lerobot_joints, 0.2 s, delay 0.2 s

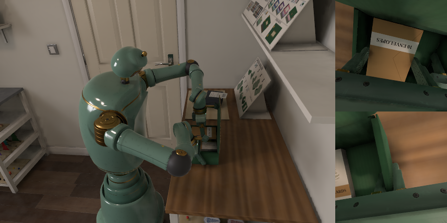R joints 94 25 -104 122 78 -103 135, 468 -68 19, 47 0 -88, 0 -100 0, 9. L joints 109 27 -100 114 115 -98 117, 465 82 97, 13 2 -99, 1 -100 -2, 89. Torso joints 237. Base. Camera 485 -972 845, -16 85 -51, 99 15 -7
{"right_j1.pos": 93.7, "right_j2.pos": 25.4, "right_j3.pos": -103.8, "right_j4.pos": 122.2, "right_j5.pos": 77.8, "right_j6.pos": -102.7, "right_j7.pos": 135.3, "right_grip.pos": 8, "left_j1.pos": 109.5, "left_j2.pos": 27.4, "left_j3.pos": -100.0, "left_j4.pos": 113.8, "left_j5.pos": 115.4, "left_j6.pos": -98.4, "left_j7.pos": 117.0, "left_grip.pos": 81, "t1.pos": 236.8, "forward.pos": 0.0, "left.pos": 0.0, "turn_left.pos": 0.0}

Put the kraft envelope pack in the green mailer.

{"right_j1.pos": 93.0, "right_j2.pos": 25.4, "right_j3.pos": -104.4, "right_j4.pos": 122.0, "right_j5.pos": 76.2, "right_j6.pos": -102.6, "right_j7.pos": 135.6, "right_grip.pos": 0, "left_j1.pos": 101.2, "left_j2.pos": 25.5, "left_j3.pos": -101.7, "left_j4.pos": 110.1, "left_j5.pos": 105.2, "left_j6.pos": -94.7, "left_j7.pos": 115.5, "left_grip.pos": 73, "t1.pos": 238.0, "forward.pos": 0.0, "left.pos": -0.1, "turn_left.pos": 0.0}
